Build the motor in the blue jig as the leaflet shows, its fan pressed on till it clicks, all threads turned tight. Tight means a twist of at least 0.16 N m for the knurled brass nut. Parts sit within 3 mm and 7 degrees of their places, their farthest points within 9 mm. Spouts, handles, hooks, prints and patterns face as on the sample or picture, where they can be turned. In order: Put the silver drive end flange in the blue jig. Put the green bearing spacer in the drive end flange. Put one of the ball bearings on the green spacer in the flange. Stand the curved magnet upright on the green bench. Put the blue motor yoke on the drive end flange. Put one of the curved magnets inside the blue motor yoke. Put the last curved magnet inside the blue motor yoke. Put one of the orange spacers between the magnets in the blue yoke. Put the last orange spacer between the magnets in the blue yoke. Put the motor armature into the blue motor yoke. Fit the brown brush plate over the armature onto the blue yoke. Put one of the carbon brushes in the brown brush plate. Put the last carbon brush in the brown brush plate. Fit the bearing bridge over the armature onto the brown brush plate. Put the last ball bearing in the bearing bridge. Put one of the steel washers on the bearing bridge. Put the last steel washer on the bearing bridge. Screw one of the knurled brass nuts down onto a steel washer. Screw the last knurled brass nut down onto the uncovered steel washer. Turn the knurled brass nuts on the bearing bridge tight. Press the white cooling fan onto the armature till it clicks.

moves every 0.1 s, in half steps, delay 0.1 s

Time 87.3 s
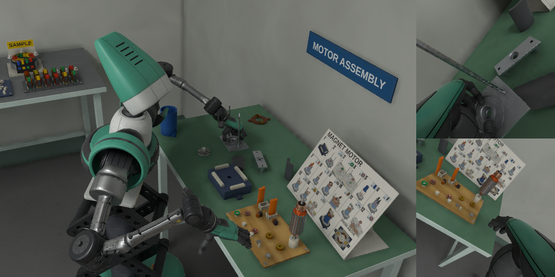C533 R521749484500600500594500535096t516477618i521616618m504617619r488617616l472613596e427742472 L538776671498599511402500481017t517475607i517430608m506455563r490457557l478459552e455719723

L494484448t501475487r500499499l500499499
L493488444
L494492440500498500500e559482487
L494494438e563480480
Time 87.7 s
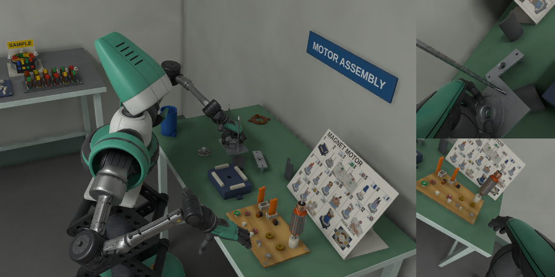C533 R521749484500600500594500535096t516477618i521616618m504617619r488617616l472613596e427742472 L537774660497599511402500480017t517475607i517430608m506455563r490456556l478458551e464716721

L494496438e564478475
L492498436e565482469
L494498436498498500500e565482467
L494498436e565482459
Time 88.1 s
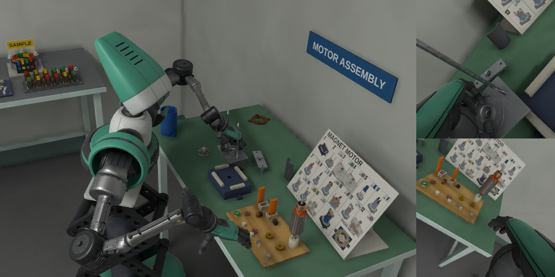C533 R521749484500600500594500535096t516477618i521616618m504617619r488617616l472613596e426742472 L536773646497599511402500479017t516475607i517430608m506455563r490456556l478458551e478712715

L494500438e563484457
L494498436
L492500436500498500500
L494494436
